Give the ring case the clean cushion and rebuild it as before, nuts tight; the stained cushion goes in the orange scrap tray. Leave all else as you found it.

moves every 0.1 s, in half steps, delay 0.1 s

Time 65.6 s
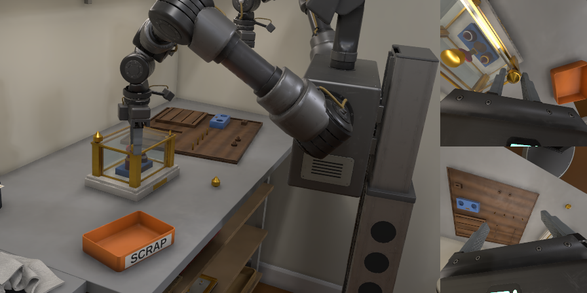C519 R519581664500600500523500403110e569508703 L452616560500600500533500406033e480521509

L500500500500482500500
L500498500500446500500
L500498498500410500500
L500498498500394500500
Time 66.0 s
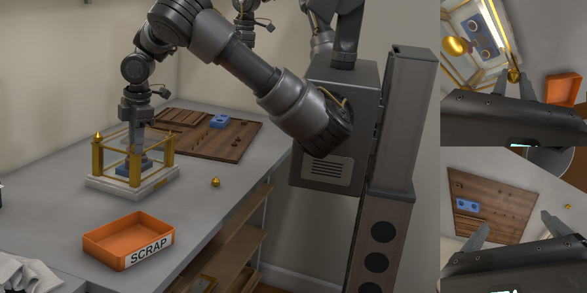C519 R519581664500600500523500403110e569508703 L452616560500600500566500425024e479523508

L500498498500390500493e493512493
L500498500500390500504
L500498500500390500500
L500498500502392500500
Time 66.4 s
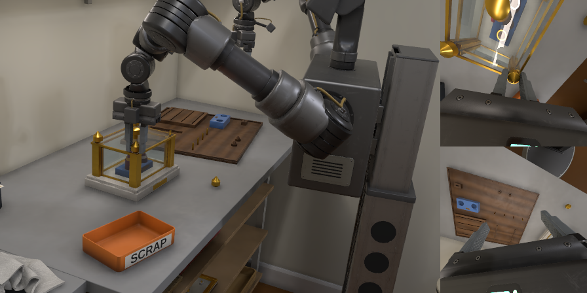C519 R519581664500600500523500403110e569508703 L452616560500600500600500497024e477526506

L500498500502390500500
L500498500500390500500e493512495
L500498498500390500500
L500498498500390500500
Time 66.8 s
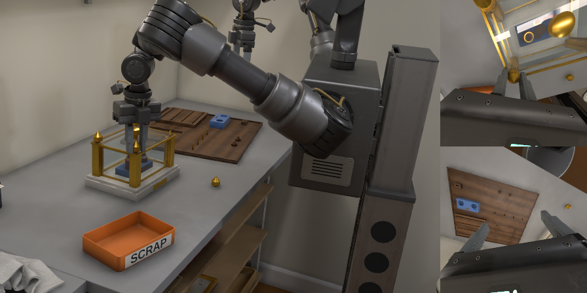C519 R519581664500600500523500403110e569508703 L452616560500600500577500563024e475529505

L500498500500388500500e502498502
L500498500500390500500e504492503
L500500498500392500500
L500500498500392500500e502496500
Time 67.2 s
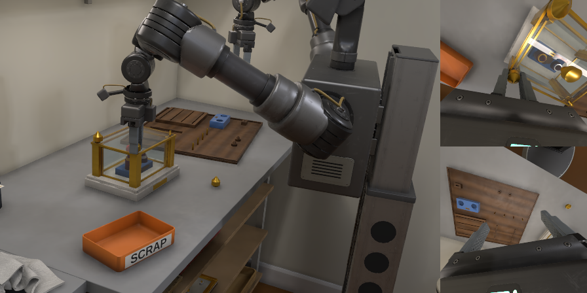C519 R519581664500600500523500403110e570508703 L452616560500600500506500600023e475530505

L500500498502390500500e504492501
L500500498502390500500
L500500500502390500500e502498500
L500500500502390500500
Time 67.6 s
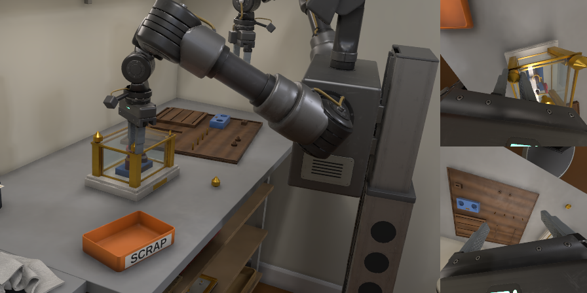C519 R519581664500600500523500403110e569508703 L452616560500600500431500573023e475530505

L500500500500390500500e498504498
L500500500502392500500e502494500
L500500500502390500500
L500500500500390500500e498506498
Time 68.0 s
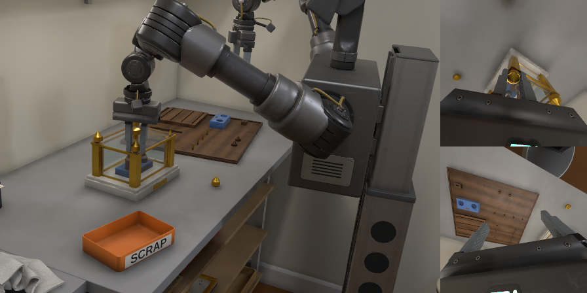C519 R519581664500600500523500403110e569508703 L452616560500600500400500499023e475530505

L500500500502390500500e504494501
L500500500502392500500
L500500498500398500500e498504498
L500500498500436500500
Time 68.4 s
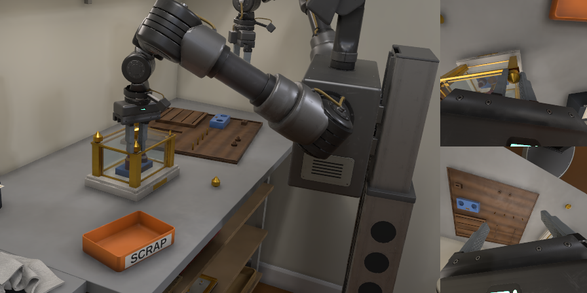C519 R519581664500600500523500403110e569508703 L452616560499600500432500426023e475530505

hold
L500500500500496500500
hold
hold
L500500500500508500510
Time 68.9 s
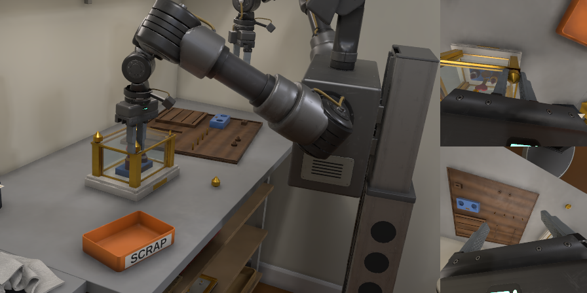C519 R519581664500600500523500403110e570508703 L452616560499600500448500415023e475530505

L500500498500520500500
L500500498500554500500
L500498500500590500500
L500498502500608500500e511480507
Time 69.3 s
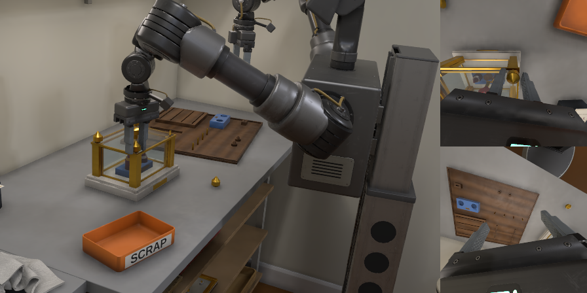C519 R519581664500600500523500403110e569508703 L452616560499600500425500433033e475529505

L500500502500610500500
L502500500500610500500
L500500498500610500500e511482505
L500500498498610500500
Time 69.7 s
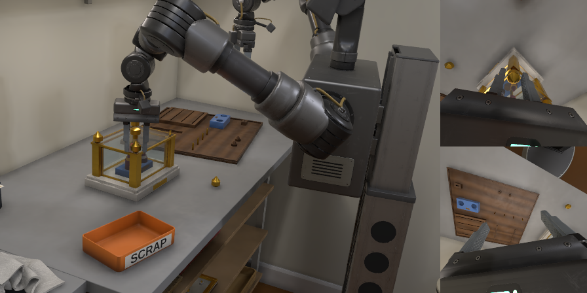C519 R519581664500600500523500403110e570508703 L452616560500600501400500499033e477527506

L502498500498610500500
L500498502500610500500
L500500500500608502500e502496500
L500500498500610502500
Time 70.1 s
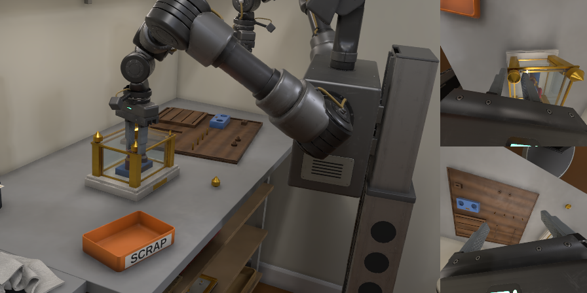C519 R519581664500600500523500403110e569508703 L452616561500600500439500579033e479523507

L500500498500610500500
L500500500500610500500e498504500
L500500502500610500500
L500500500500610500500e500502500
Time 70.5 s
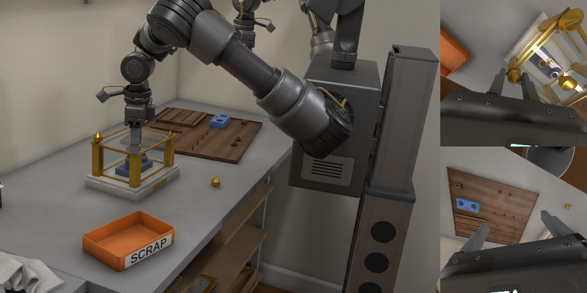C519 R519581664500600500523500403110e569508703 L452616560500600500516500599033e479523507

L500500500500612500500e500500500
L500500500500610500500
L500500500500608502500e498502498
L500498500500610502500
